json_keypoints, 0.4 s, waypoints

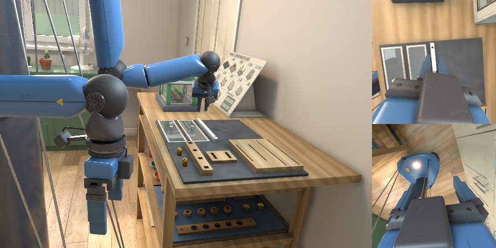R 225 -235 45, 0 0 -100, 0 -100 0, 94. L 406 403 90, -2 53 -85, 100 4 0, 19. Base. Camera 374 -694 393, -2 94 -33, 100 5 8
{"right": {"points": [225.0, -234.5, 164.9, 225.1, -177.6, 44.8, 225.1, -291.6, 44.9]}, "left": {"points": [409.3, 339.0, 191.4, 425.7, 403.8, 89.9, 387.2, 402.1, 89.9]}, "base": [0.0, 0.0, 0.000]}

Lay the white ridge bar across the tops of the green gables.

{"right": {"points": [225.0, -234.5, 164.8, 225.1, -177.6, 44.8, 225.1, -291.6, 44.9]}, "left": {"points": [444.4, 301.8, 151.3, 445.5, 365.2, 47.6, 408.7, 353.8, 47.4]}, "base": [-0.1, 0.1, 0.000]}
